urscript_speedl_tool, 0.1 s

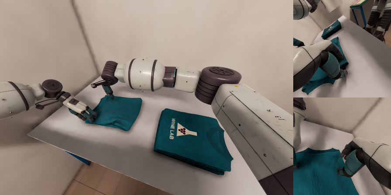R -256 455 518, 0 100 2, -59 -2 81, 46, tips 22 25 153, 30 91 154, 6 91 155. L -382 535 369, 12 99 -2, -97 12 21, 46, tips 22 -25 153, 30 -91 155, 6 -91 154. Base. Head 9 43. Camera 559, 0 68 73, 100 0 0

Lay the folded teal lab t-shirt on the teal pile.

speedl(in_tool([-0.001, 0.082, -0.007, 0.08, 0.05, -0.58]), a=5) # right
rq_move(155) # right
set_thumb([0.000, 0.000, 0.000]) # right
set_index([0.000, 0.000, 0.000]) # right
set_middle([0.000, 0.000, 0.000]) # right
speedl(in_tool([0.000, 0.000, 0.000, 0.00, 0.00, 0.00]), a=5) # left
rq_move(155) # left
set_thumb([0.000, 0.000, 0.000]) # left
set_index([0.000, 0.000, 0.000]) # left
set_middle([0.000, 0.000, 0.000]) # left
set_base([0.000, 0.000, 0.00])
set_head([0.00, 0.00])
